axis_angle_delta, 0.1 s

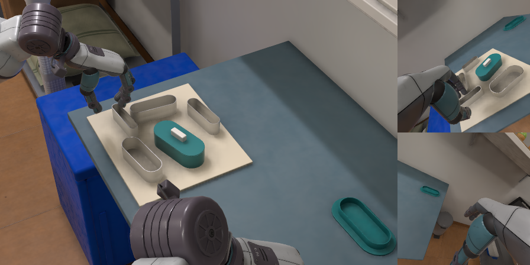R 718 -186 253, 0 0 -100, 100 0 0, 119, tips 21 -14 152, 30 130 154, 6 130 155. L 547 489 89, 0 0 -100, -96 -28 0, 36, tips 21 -30 153, 30 -86 155, 6 -86 155. Base. Camera 544 -624 1025, 14 71 -69, 98 -19 0

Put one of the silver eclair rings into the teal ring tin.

right position: 0.0 0.0 0.1
left position: 0.6 -0.3 0.4; rotation: 0.00 0.00 -1.00 1.5; gripper: 3.6; thumb: 0.0 0.0 0.0; index: 0.0 0.0 0.0; middle: 0.0 0.0 0.0
base: 0.0 0.0 0.0
